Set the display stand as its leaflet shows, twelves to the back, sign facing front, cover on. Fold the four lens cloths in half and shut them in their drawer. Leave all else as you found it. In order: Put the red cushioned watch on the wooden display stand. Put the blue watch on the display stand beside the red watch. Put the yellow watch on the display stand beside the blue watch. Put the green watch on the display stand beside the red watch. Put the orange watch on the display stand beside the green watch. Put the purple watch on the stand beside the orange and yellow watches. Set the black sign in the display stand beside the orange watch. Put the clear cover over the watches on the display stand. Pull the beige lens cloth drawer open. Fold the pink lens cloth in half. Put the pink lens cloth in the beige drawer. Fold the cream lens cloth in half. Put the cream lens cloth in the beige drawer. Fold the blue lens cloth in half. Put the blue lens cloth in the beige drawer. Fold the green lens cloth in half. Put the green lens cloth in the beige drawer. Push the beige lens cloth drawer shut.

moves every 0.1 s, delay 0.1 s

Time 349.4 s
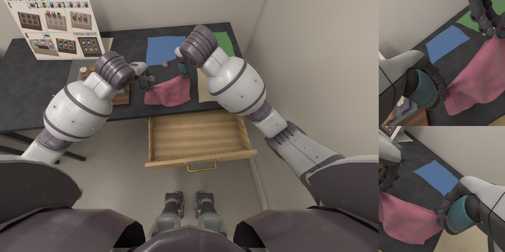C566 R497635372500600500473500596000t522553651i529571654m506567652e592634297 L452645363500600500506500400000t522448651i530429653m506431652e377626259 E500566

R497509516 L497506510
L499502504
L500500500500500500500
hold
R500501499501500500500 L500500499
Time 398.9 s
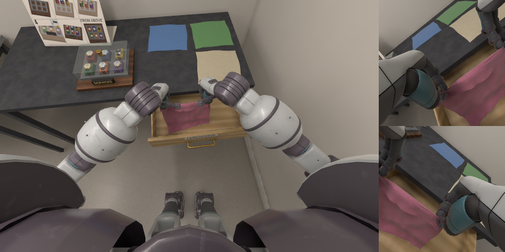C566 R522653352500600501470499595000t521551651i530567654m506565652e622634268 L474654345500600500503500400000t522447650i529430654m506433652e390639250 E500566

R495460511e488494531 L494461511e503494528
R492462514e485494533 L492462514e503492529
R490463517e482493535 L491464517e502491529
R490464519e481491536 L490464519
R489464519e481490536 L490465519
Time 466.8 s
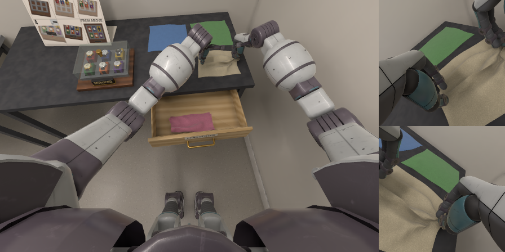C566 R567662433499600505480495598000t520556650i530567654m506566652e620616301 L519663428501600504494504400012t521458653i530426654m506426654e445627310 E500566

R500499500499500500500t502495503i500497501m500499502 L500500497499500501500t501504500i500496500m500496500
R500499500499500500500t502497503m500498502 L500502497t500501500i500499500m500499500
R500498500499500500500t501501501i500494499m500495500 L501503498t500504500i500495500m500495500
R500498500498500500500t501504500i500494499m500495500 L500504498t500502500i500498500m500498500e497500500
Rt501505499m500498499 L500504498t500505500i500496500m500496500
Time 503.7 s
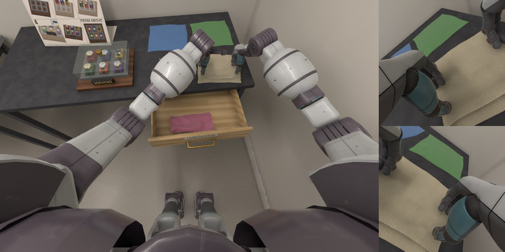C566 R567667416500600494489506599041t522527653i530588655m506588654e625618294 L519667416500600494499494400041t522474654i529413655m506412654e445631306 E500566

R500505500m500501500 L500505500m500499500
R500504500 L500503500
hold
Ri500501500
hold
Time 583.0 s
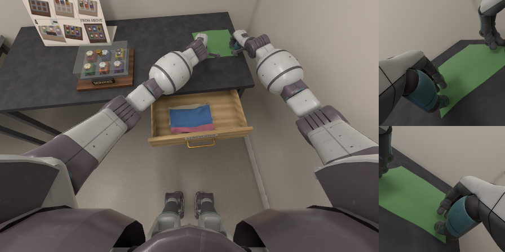C566 R567667454493592538483462591018t522539653i529578655m506577655e614618303 L518667446502592538496538408017t521460653i530422655m506423655e441625313 E500566

R505502470 L504503471
R505502472t498493502e517505477 L504503472e491511486
R505503474e516503478 L504503473e491509487
R504503476e514503480 L504503475e492509488
R504503478e512503481 L503503478e494508489
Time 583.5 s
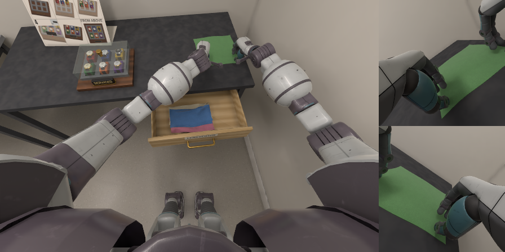C566 R570667439493592538483462591019t522539653i529578655m506577655e623622290 L520667432502592538496538408019t522462653i530422655m506423655e436631304 E500566

R504503481e510502484 L502503481
R504503484t498493501e508501487 L502503484
R502503490t498493501e505501492 L502503490t499508502
Re502501497 Lt498508502
hold
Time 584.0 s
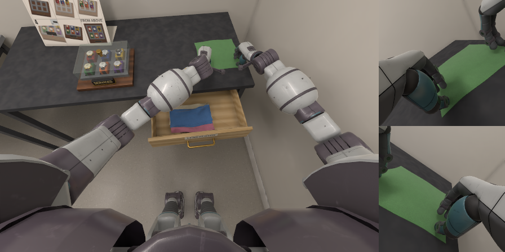C566 R571667431493592537483462591018t521539653i529578655m506577655e628623283 L522667423502593538496538408019t522462653i530422655m506423655e434634300 E500566

Rt499492501
hold
R501500499 L499501499t498508501
R501497499 L499498499
R501494500 L499495499
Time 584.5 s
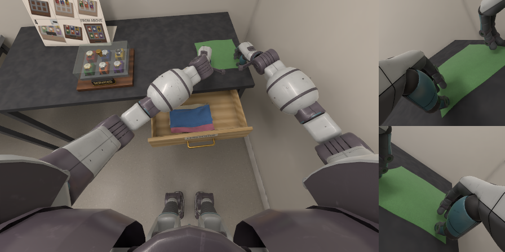C566 R571667430493593537483462591020t521537653i529578655m506577655e628623283 L522667423502593538496538407020t522463654i530422655m506423655e434634300 E500566

R501491501t499494500i500501500m500501500 L500492500t499506500i500499500m500499500
R500492505498500499500t500500499 L500492505498499500500t500500499
R499495510495500499500t501504499i500501500m500502500 L499494511495498500500t501496499i500499500m500498500
R498499516492500499500t501503500i500502500m500503500 L498499517492498500500i500497500m500497500
R497501521490499499500i500503500 L498502520490497500500
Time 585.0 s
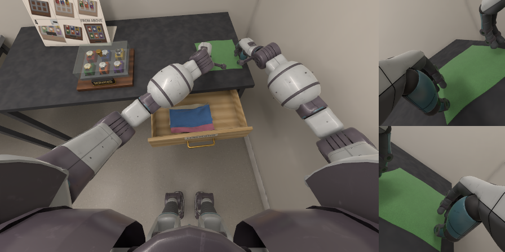C566 R571663433494594533483466593025t521534653i530579655m506579655e628621286 L521663426501594534498534406025t521467654i530421655m506421655e435632303 E500566

R497502523490499498500t500499500i500504500m500503500 L499502522490497500500t501501500i500496500m500497500
R497501522490499498500t501500500i500501500m500501500 L498501522490497500500t501500500i500499500m500499500
R497502521489499498500t500497500i500503500m500504500 L498501522490497500500t500503500i500496500m500496500e517480523
R497500522490499498500t500499500i500501500m500501500 L498501521489497501500t500501500i500499500m500499500
R496501522490499498500t500496500i500504500m500504500 L498501522490497500500t500504500i500496500m500496500
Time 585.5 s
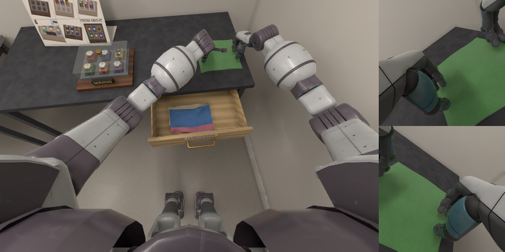C566 R569664444497599515480485597030t521533654i530583655m506583655e621613303 L520664436500599516503516401030t521467653i530416655m506417655e443624313 E500566

R497503520490499498500t500499500i500501500m500500499 L498503521490497500500t500501500i500499500m500499500
R498504517491500499500t500496500i500503500m500503500 L498503518492497500500t500504500i500497500m500496500
R498503513494500499500i500503500m500503500 L499502514494498500500i500497500
R499505507 L499505506
R500507501 L500507501
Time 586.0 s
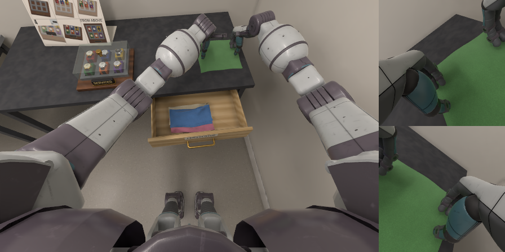C566 R568666452499600501479499598038t521529654i530587655m506587655e610605317 L519666444500600500508500400038t521471653i530412655m506412655e453614323 E500566

R500508499 L500508499
R500507500500500500500 L500507500
R500507500 L500506500
R500506500 L500506500
hold
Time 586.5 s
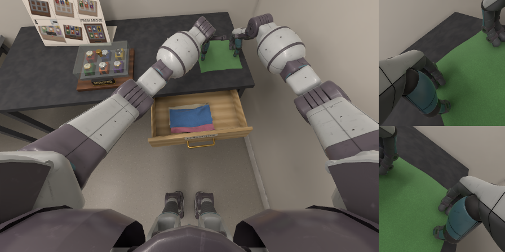C566 R568669452500600501479499598039t521529653i530588655m506588655e608606318 L519669445500600501508501400039t521472653i530412655m506412655e454614323 E500566

R500503500
R500503500t501499500 L500503500
Lt500501500
hold
R500503500499500500500 L500503500499500500500
Rt501500500i500499500 Lt501500500i500501500m500501500
Rt501500500m500498500 L500503501499500500500i500502500m500502500
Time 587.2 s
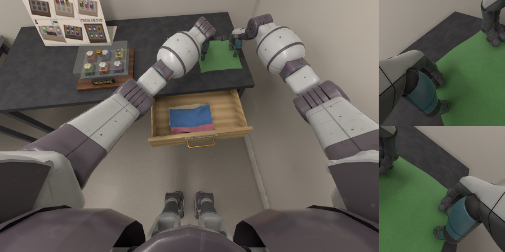C566 R568669452500600500478500598039t521529653i530588655m506588655e607606319 L519669445500600500508500400039t521471653i530412655m506411655e455614323 E500566

Rt501503500i500497500m500499500 Lt501497499i500503499
Rt501510498i500493498m500497499 Lt501490498i500506498m500504499
Rt502517496i500489497m500494498 Lt501484497i500510498m500506499
Rt503519495i500490497m500493498 Lt501484496i500510498m500507498
Rt502514497 Lt501489497m500507498
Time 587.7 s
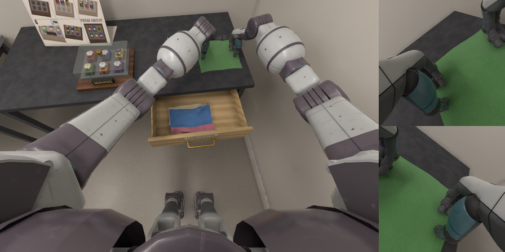C566 R568669452500600499478501598028t521535652i530580653m506586654e607606319 L519669445500600500507500400026t522462651i530419653m506413654e455614323 E500566

Rt501507499i500496500m500495500 Lt500493499i500505499m500506499
Rt500504500i500497500m500496500 L499501499t500499501i500502500
Rt500504500i500496500m500495500 Lt498513505i500493503m500498502
Rt500504499i500496499m500495499 Lt499512504i500494503m500500502
Rm500496500 Lt499505502m500499501
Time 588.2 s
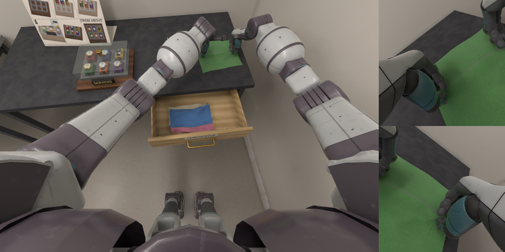C566 R568670452500600500478500598006t523550649i530572652m506579653e607606319 L519669444500600500507500400012t522455651i530425653m506419653e455614323 E500566

Rt499501500i500498500m500497500 Lt500494499i500503500m500502500
Ri500499501 Lt501488497i500507498m500504499
Rt500502500i500498500m500498500 Lt501486496i500509497m500505499
R500502500t500503500i500497500m500498500 Lt501490497i500508498m500504499
Rt500501500i500498500 Lt500496499i500503499
